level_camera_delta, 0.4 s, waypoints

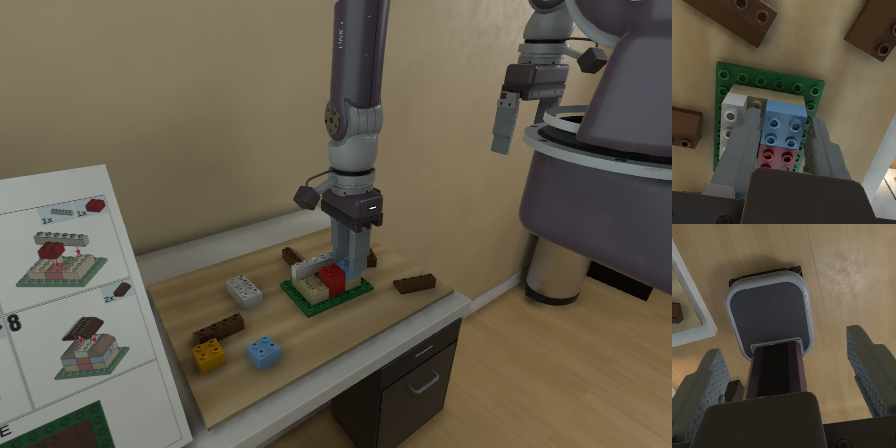R 319 150 615, 0 100 0, 86 0 51, 94. L 25 314 499, 0 100 0, 56 0 -83, 37. Base. Camera 379, 0 45 89, 100 -1 0

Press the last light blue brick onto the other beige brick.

R501500500 L462469448500494500508 B500500500
